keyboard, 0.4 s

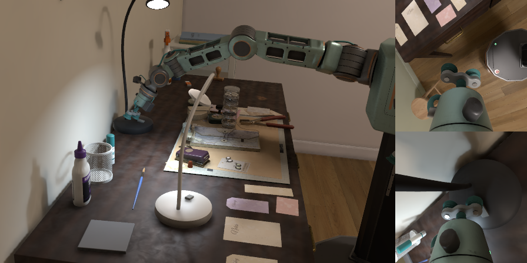R -212 594 1514, -52 85 -11, 45 38 81, 40. L 530 461 983, -40 91 8, 77 28 58, 40. Camera 642, 3 39 92, 100 -6 0

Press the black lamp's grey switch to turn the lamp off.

R> a9 f18 s1
